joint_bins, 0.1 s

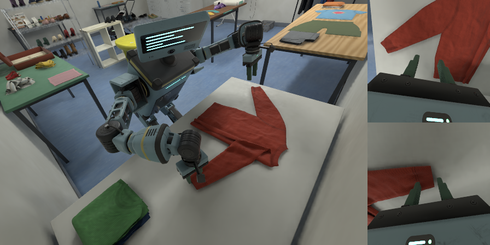R joints 131 49 -90 80 -87 95 -133, 604 -348 45, -1 1 -100, -27 -96 0, 42. L joints 146 43 -81 98 -78 106 -123, 533 230 206, 14 0 -99, 0 -100 0, 47. Torso joints 264. Base. Camera 863 -585 669, -55 49 -67, 73 67 -12

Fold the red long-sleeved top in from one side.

126 128 128 128 127 126 127 96 126 131 128 125 125 126 123 109 128 128 128 128
